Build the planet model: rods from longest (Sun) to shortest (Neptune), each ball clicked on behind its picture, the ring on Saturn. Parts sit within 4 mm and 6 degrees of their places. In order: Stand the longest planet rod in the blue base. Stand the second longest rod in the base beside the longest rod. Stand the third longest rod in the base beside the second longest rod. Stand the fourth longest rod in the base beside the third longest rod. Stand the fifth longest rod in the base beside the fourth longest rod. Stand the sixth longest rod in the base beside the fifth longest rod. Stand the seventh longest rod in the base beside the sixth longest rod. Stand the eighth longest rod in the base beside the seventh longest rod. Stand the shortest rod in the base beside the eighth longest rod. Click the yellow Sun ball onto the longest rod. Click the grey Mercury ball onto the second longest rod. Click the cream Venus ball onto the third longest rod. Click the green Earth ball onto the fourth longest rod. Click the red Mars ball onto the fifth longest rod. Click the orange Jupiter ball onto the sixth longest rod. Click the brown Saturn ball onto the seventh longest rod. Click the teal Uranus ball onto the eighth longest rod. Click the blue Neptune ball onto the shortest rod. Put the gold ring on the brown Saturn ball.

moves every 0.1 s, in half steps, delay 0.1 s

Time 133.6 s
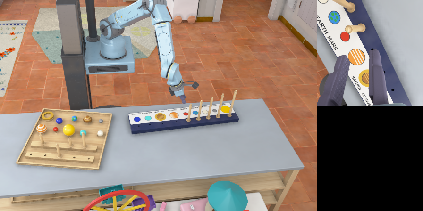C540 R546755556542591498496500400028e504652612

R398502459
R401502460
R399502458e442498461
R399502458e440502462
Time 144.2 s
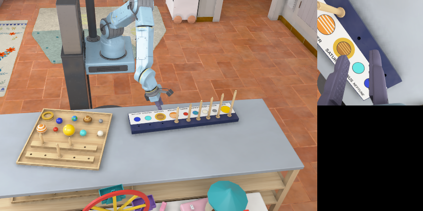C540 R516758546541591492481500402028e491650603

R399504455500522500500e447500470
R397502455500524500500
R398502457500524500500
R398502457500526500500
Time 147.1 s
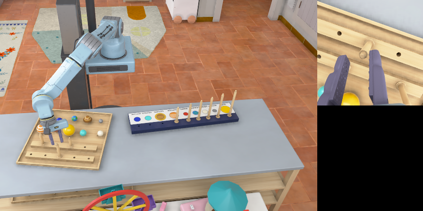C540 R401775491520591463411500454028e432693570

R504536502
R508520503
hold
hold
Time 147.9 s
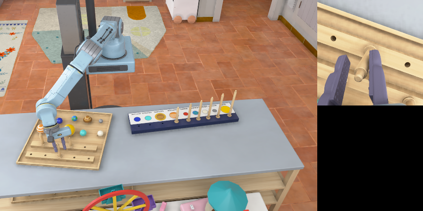C540 R402781492520591463411500454019e433696570

hold
hold
hold
hold
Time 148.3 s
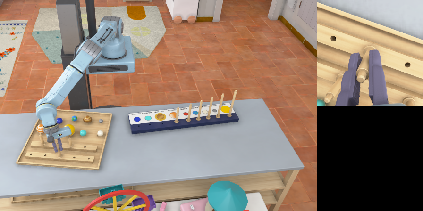C540 R402781492520591463411500454011e433696570

hold
R500482500
R501460502
R511438506500496500500
R526428512500492500500
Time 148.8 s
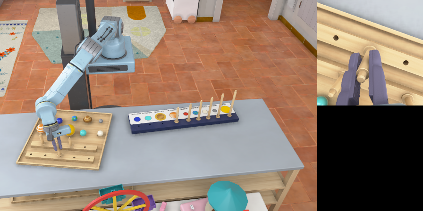C540 R402777492520591462411500454011e433693570

R552434526500488500500
R577454539501484502500
R592472547501482502500
R597488550502480499500
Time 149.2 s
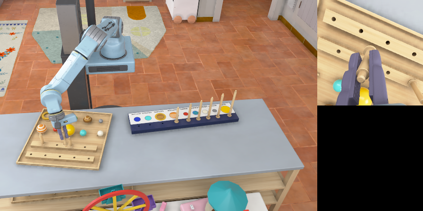C540 R415763499523591464417499445011e444674575

R599498552502476499500
R597502550500474500500
R597506550500474500500
R596506549502474499500
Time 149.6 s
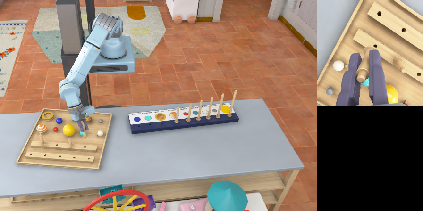C540 R437763510529591469428500431011e454664581

R597504550503472500500
R597504550501472502500e533472522
R597506550500470500500
R595504550500470500500
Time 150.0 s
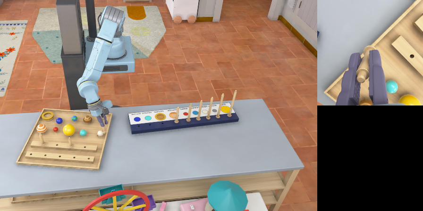C540 R458764521535591476444500417011e462658585

R599504552500470500500
R599504552502472499500
R595504550502474499500
R596504551500474500500
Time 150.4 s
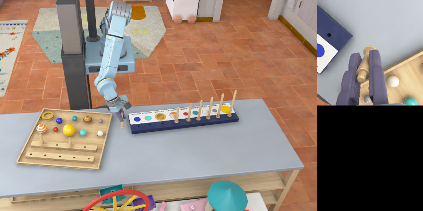C540 R476765531539591484461500408011e468655589

R596506551500474500500
R599504552500474500500
R597504550500478500500
R593506548502482499500
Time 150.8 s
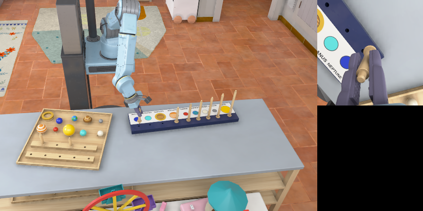C540 R500766544541591492482500402011e480652595

R592512547502484499500
R581516541500486500500
R563524530500490500500
R541528517500494500500
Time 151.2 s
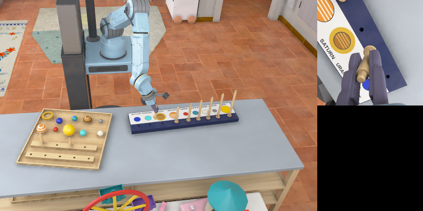C540 R517768553542591497493500400011e488653598

R519520507500496500500e506514492
hold
hold
R500500500
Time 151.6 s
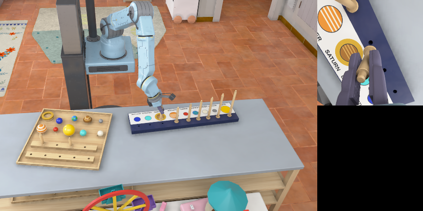C540 R522772555542591498496500400011e491656597

R503502500
R511510501
R521520500501500502500
R516524500
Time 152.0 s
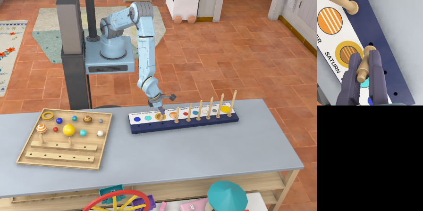C540 R524774555542591499496500400011e491657597

R504520499
R499518498
R500518500
R500516500
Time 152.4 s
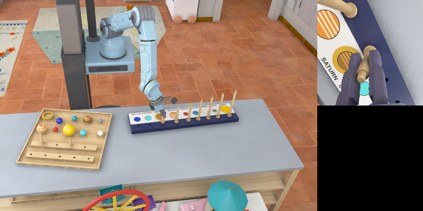C540 R525778555542591499496501400011e494661595

R500514500
R500518500
R500520500
R500520500
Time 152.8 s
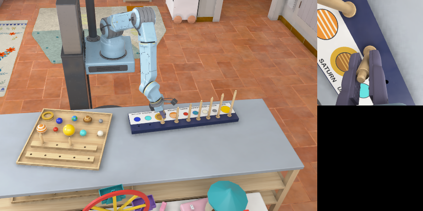C540 R525780555542591499496501400011e494663594

R501518502
R501510502
R501504502
R501502502
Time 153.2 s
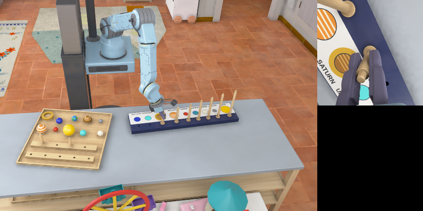C540 R525781555542591499496501400011e493663594

hold
hold
R500502500500500500511
hold
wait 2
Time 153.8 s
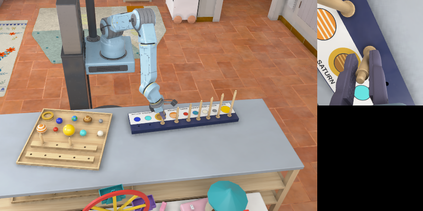C540 R525781555542591499496500400022e494663594

hold
hold
R500482497
R499460496
R497436497
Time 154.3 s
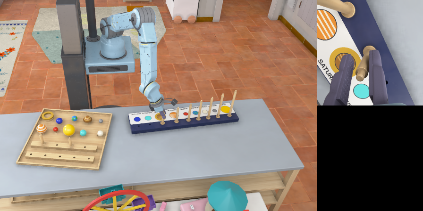C540 R525777555542591499496500400022e493661596

R490422495500502500506
R460432488500504500500
R423456480500506500500
R401480472500508500500
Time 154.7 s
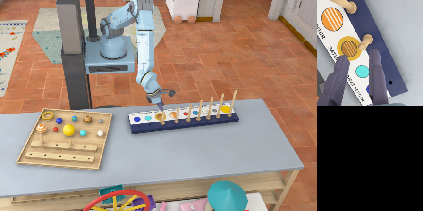C540 R519764553542591498494500400028e491652601

R397492471500510500500
R394500471501512502500
R397502471500512500500e441500475
R397502471500514500500e438502475
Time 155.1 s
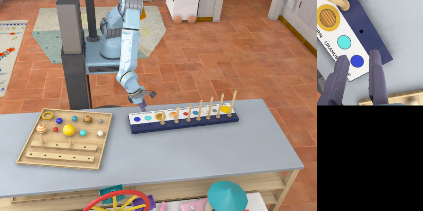C540 R494762545541591494485500401028e476649595

R394502471500516500500
R396502472500516500500
R396502472500516500500
R393502469498516501500
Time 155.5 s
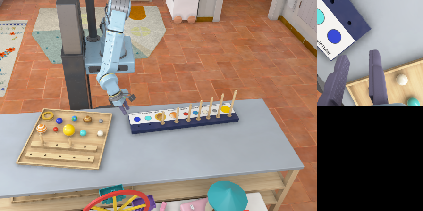C540 R473763540540591490474501403028e466650592

R397502471500516500500
R396502472500518500500
R393502472500518500500
R394500471500518500500
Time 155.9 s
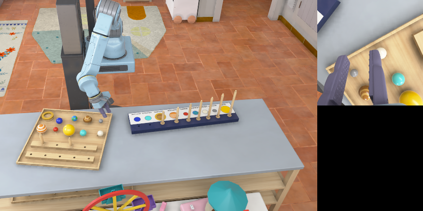C540 R448763532539591484461500408028e452654587

R394502471500518500500
R394502471498516501500
R397502471498516501500
R396502472500516500500
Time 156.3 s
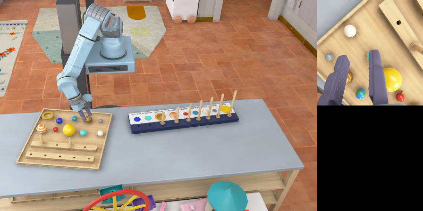C540 R425763526536591479449500414028e441659583

R393502472500516500500e438534488
R396502472500514500500e435536490
R396502472499514498500
R397502471497512500500
